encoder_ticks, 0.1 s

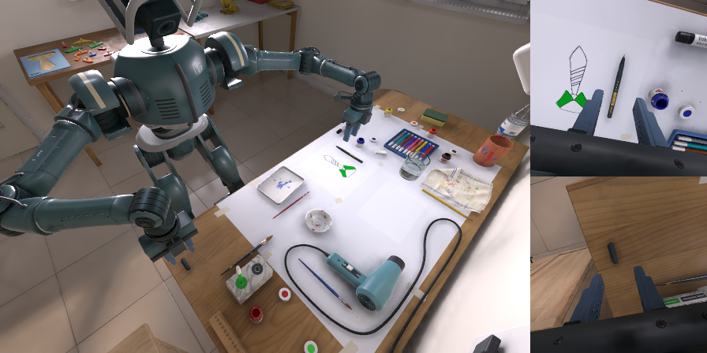R joints 78 54 -75 105 -96 96 -129, 454 -252 87, 0 1 -100, 3 100 1, 40. L joints 63 69 -55 87 80 -98 14, 463 457 88, 1 0 -100, 1 100 0, 40. Torso joints 267. Base. Camera 788 -262 674, -50 44 -75, 66 75 0
2931,2662,1192,3239,961,3135,583,40,2759,2831,1426,3037,2956,930,2202,40,267,0,0,2048

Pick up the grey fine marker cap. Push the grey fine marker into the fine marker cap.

2922,2667,1188,3242,955,3126,577,26,2747,2832,1424,3042,2954,943,2206,26,267,0,0,2048
